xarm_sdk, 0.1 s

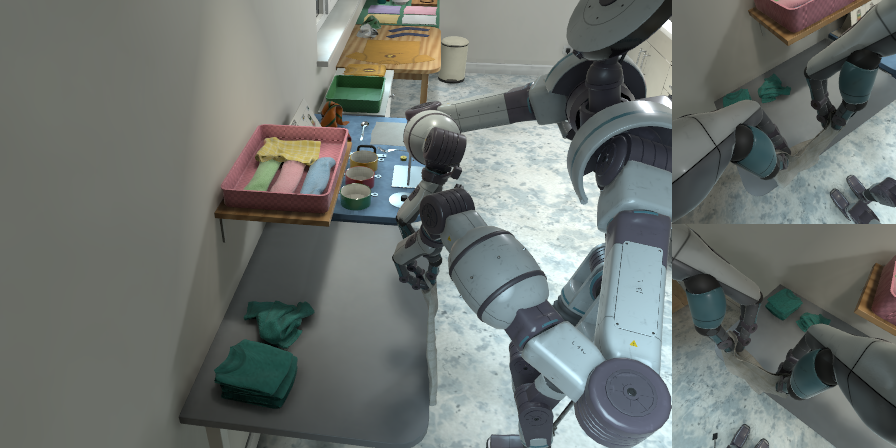R 412 118 1052, -38 17 -91, 91 21 -35, 0, tips 23 51 154, 31 66 156, 7 62 154. L 409 237 1052, -39 -18 -90, -91 20 35, 0, tips 17 -54 151, 27 -68 155, 5 -67 154. Base. Camera 456 1285 1892, 13 -82 -56, -99 -15 -1
right.set_servo_cartesian([412.3, 118.3, 1051.6, -159.1, -13.6, 98.0])
right.set_gripper_position(0)
right.move_thumb(22.7, 51.2, 153.7)
right.move_index(31.2, 66.2, 155.8)
right.move_middle(6.5, 62.0, 154.2)
left.set_servo_cartesian([409.3, 237.1, 1051.9, 158.7, -13.7, -96.7])
left.set_gripper_position(0)
left.move_thumb(17.1, -53.6, 151.0)
left.move_index(27.1, -68.0, 154.8)
left.move_middle(5.2, -67.3, 153.6)
base.move(0.0, 0.0, 0.0)

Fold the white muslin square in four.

right.set_servo_cartesian([427.6, 118.4, 1046.1, -163.1, -12.8, 98.9])
right.move_thumb(25.7, 84.5, 138.8)
right.move_index(28.1, 41.0, 144.5)
right.move_middle(6.9, 52.0, 148.8)
left.set_servo_cartesian([424.5, 237.5, 1045.4, 162.6, -12.4, -97.6])
left.move_thumb(25.1, -78.6, 140.1)
left.move_index(29.0, -45.9, 144.9)
left.move_middle(6.3, -58.9, 149.5)
base.move(0.2, 0.0, 0.0)
